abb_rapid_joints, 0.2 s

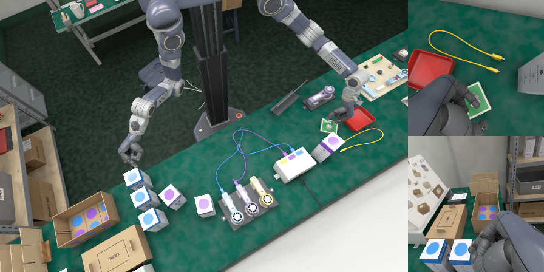R joints 89 13 -48 114 -1 -67 72, 419 -524 306, 71 -3 -71, -6 -100 -1, 0, tips 21 44 80, 17 46 124, 7 44 74, -10 40 66, -22 39 60. L joints 70 47 -73 60 53 -69 44, 481 416 97, -11 -59 -80, -54 -64 54, 12, tips 16 -28 124, 15 -66 126, 6 -44 75, -10 -40 66, -22 -39 59. Torso joints 746. Base. Camera 804 -266 1111, -44 5 -90, 35 93 -12
T_ROB_R: MoveAbsJ [89.4,12.6,-48.4,113.5,-1.3,-67.4,72.3], vmax, fine, tool0;
T_ROB_R: g_MoveTo 0.0;
T_ROB_R: Set_thumb [20.6,43.5,80.4];
T_ROB_R: Set_index [17.4,46.3,124.0];
T_ROB_R: Set_middle [6.6,43.8,73.9];
T_ROB_R: Set_ring [-9.9,40.4,65.9];
T_ROB_R: Set_little [-22.1,39.0,59.9];
T_ROB_L: MoveAbsJ [70.3,46.6,-73.1,60.2,53.0,-68.6,44.3], vmax, fine, tool0;
T_ROB_L: g_MoveTo 11.9;
T_ROB_L: Set_thumb [15.5,-27.8,124.2];
T_ROB_L: Set_index [15.2,-65.9,125.8];
T_ROB_L: Set_middle [6.1,-43.6,74.6];
T_ROB_L: Set_ring [-10.0,-39.9,65.9];
T_ROB_L: Set_little [-21.6,-39.3,59.3];
Set_torso [745.6];
Set_base [0.0,0.0,0.0];

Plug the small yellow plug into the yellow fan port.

T_ROB_R: Set_thumb [20.5,43.7,80.3];
T_ROB_R: Set_index [16.7,48.3,125.0];
T_ROB_R: Set_middle [6.6,43.8,73.8];
T_ROB_R: Set_ring [-10.0,39.8,66.6];
T_ROB_R: Set_little [-22.5,39.2,60.0];
T_ROB_L: MoveAbsJ [73.1,45.8,-73.9,60.9,51.2,-63.4,36.9], vmax, fine, tool0;
T_ROB_L: g_MoveTo 11.3;
T_ROB_L: Set_thumb [16.0,-27.5,124.4];
T_ROB_L: Set_index [14.8,-65.8,125.6];
T_ROB_L: Set_middle [6.1,-43.8,74.6];
T_ROB_L: Set_ring [-10.0,-39.9,65.5];
T_ROB_L: Set_little [-20.9,-39.2,58.7];
Set_base [0.0,-0.2,0.0];
